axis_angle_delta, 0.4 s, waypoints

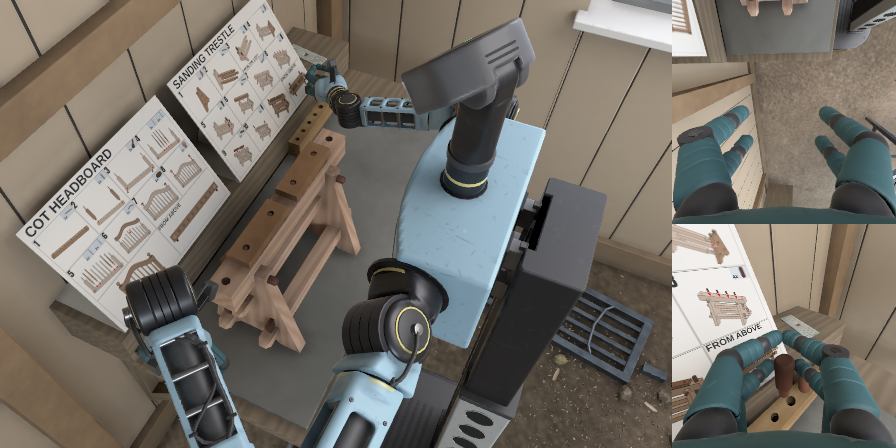R 575 -564 189, 73 -66 -20, -67 -74 -3, 0, tips 19 -8 130, 19 5 130, -19 18 131, -19 -18 131. L 334 359 394, 10 -1 -99, -99 3 -10, 72, tips 19 44 131, 19 -44 131, -19 -44 131, -19 44 131. Base. Camera -14 578 1201, 26 -55 -80, -91 -42 0

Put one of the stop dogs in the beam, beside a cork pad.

right position: 0.1 7.1 7.7; rotation: 0.24 -0.34 0.91 19.8; thumb: 0.0 0.1 -0.1; index: 0.0 -0.3 -0.1; middle: 0.0 -0.5 -0.1; ring: 0.0 0.5 -0.1
left position: 0.0 0.0 0.0; rotation: -0.22 -0.97 -0.01 0.1; gripper: 7.3; thumb: 0.0 0.0 0.0; index: 0.0 0.0 0.0; middle: 0.0 0.0 0.0; ring: 0.0 0.1 0.0
